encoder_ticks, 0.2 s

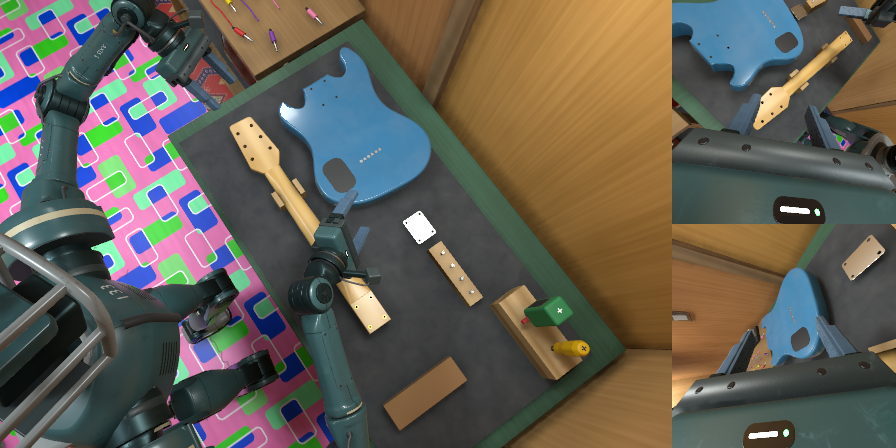R joints 77 32 -73 112 -144 58 112, 553 11 208, 74 50 -45, -3 -64 -77, 84. L joints 34 68 2 101 -72 96 -19, 434 359 246, 34 -62 -71, -74 -64 21, 63. Torso joints 364. Base. Camera 400 -182 1128, 11 21 -97, 88 -48 0
2923,2407,1219,3322,415,2713,3320,84,2440,2817,2076,3192,1228,3143,1837,63,364,0,0,2048

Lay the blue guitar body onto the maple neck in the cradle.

2886,2407,1203,3316,367,2688,3331,84,2623,2764,1878,3130,1139,3197,1805,63,364,0,0,2048
